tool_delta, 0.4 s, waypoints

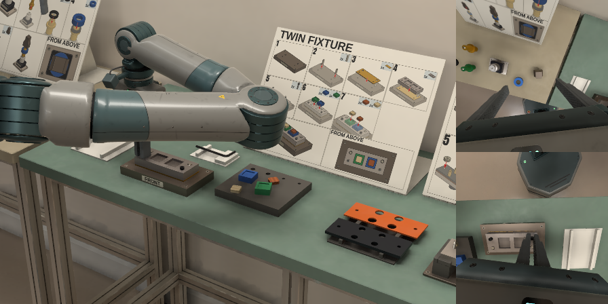R -196 763 1532, 0 100 0, -71 0 70, 9. L -536 534 1892, 0 100 0, 98 0 -17, 128. Camera 817, 0 45 89, 100 1 0

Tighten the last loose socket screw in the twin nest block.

R500500500501500625492 L500500500500500500500
